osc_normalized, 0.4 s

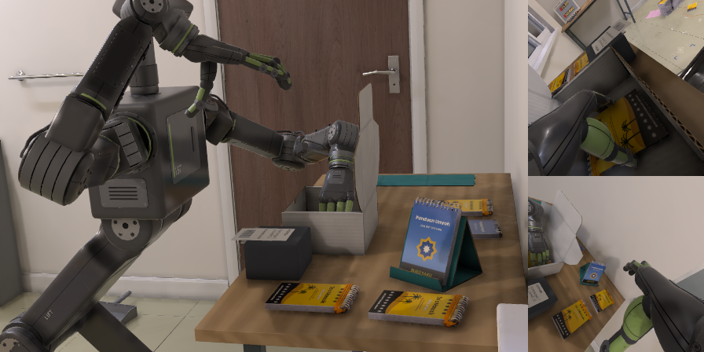R 322 -268 365, 19 9 -98, 88 43 21, 96, tips 15 -36 106, 21 130 107, 4 130 108, -13 131 104, -30 124 84. L 387 121 19, -2 1 -100, 4 100 1, 96, tips 19 5 125, 22 -107 124, 4 -105 126, -12 -106 121, -28 -110 98. Base. Camera 716 -1463 539, -28 93 -23, 96 27 -7

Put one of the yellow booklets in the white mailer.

[-0.003, 0.000, 0.001, 0.000, 0.000, 0.000, -1.00, 0.000, 0.000, 0.000, 0.000, 0.000, 0.000, 0.000, 0.000, 0.000, 0.000, 0.000, 0.000, 0.000, 0.000, 0.000, -0.002, -0.003, -0.003, 0.000, 0.000, 0.000, -0.75, 0.000, 0.158, -0.013, -0.001, -0.070, -0.017, 0.001, -0.070, -0.012, 0.000, -0.021, -0.001, 0.001, -0.002, -0.008, 0.000, 0.000, 0.000]
